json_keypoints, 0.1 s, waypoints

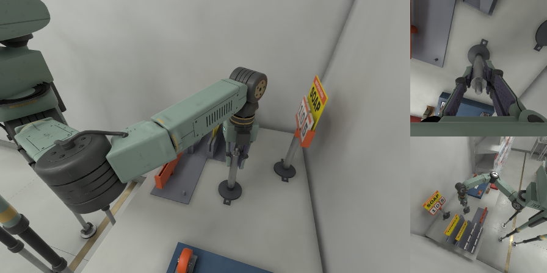R 750 139 140, 0 0 -100, 94 34 0, 24. Base. Camera 760 -304 562, -19 77 -61, 97 25 2
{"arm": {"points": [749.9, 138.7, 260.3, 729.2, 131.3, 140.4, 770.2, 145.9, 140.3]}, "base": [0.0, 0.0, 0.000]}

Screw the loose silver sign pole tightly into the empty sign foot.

{"arm": {"points": [749.3, 139.6, 260.6, 729.7, 138.8, 140.7, 768.3, 140.3, 140.6]}, "base": [-0.5, 0.0, 0.000]}
